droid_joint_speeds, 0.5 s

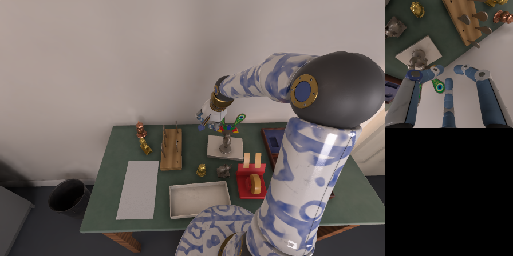R joints 21 20 30 116 -9 26 -11, 541 70 248, 35 14 -93, 84 39 37, 24, tips 0 -20 147, 18 10 146, -17 10 147. Torso joints 586. Base. Head -2 50. Camera 16 149 826, 65 -2 -76, -3 -100 0

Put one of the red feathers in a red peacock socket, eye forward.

[-1.43, 0.35, -1.09, -0.28, -0.28, -0.30, 1.93, 0.83, 0.000, 0.000, 0.000, 0.000, 0.000, 0.000, 0.000, 0.000, 0.000, 0.000, 0.000, 0.000, 0.000, 0.00, 0.00]
